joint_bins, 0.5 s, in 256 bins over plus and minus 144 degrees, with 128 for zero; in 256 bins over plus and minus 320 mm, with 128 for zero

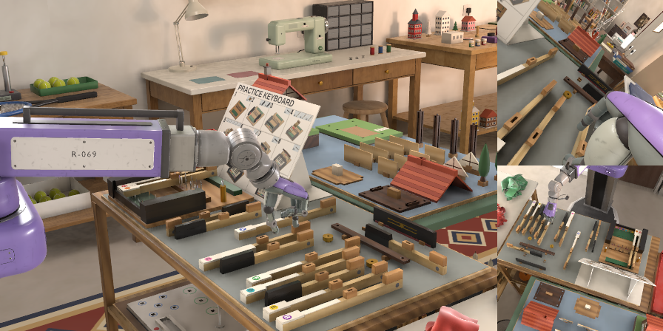R joints 13 83 33 16 -49 -26, 656 -87 108, 0 1 -100, 99 10 0, 19, tips 15 21 122, 15 74 123, 6 36 87, -8 32 79, -18 32 70. Torso joints 687. Base. Camera -21 -1326 714, 41 86 -31, 90 -44 -4

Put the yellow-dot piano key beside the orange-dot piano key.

139 128 150 135 124 115 53 128 128 128 128 128 128 128 128 128 128 128 128 128 128 128 128 128 128 128
